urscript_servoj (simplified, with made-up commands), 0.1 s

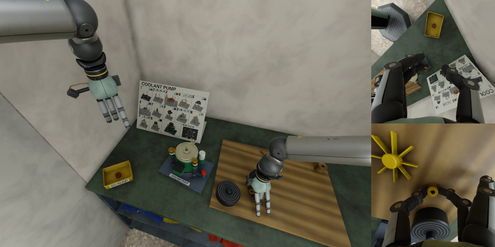R joints 82 51 -123 102 -52 -13 -52, 437 -308 871, 0 0 -100, -98 -19 0, 19, tips 0 -20 144, 23 94 136, 0 17 146, -23 94 136. L joints 126 31 -126 88 -75 31 -10, 588 249 1225, 0 0 -100, 87 49 0, 35, tips 0 27 145, 23 -26 146, 0 -26 146, -23 -103 129. Torso joints 890. Base. Head -1 45. Camera 137 -2 1619, 70 -1 -71, -2 -100 0
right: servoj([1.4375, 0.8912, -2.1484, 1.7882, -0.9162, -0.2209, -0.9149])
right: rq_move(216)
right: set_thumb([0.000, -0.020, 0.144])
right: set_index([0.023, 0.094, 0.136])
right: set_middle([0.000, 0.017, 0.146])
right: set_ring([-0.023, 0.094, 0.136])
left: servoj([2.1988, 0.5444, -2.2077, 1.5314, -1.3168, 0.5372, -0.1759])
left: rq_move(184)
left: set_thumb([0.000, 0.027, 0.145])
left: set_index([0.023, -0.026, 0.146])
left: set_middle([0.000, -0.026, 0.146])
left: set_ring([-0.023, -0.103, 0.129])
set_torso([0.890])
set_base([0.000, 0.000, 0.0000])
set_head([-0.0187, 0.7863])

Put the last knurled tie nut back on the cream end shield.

right: rq_move(247)
right: set_thumb([0.000, -0.011, 0.142])
right: set_index([0.023, 0.090, 0.139])
right: set_middle([0.000, 0.004, 0.141])
right: set_ring([-0.023, 0.090, 0.140])
set_base([0.000, 0.000, -0.0004])
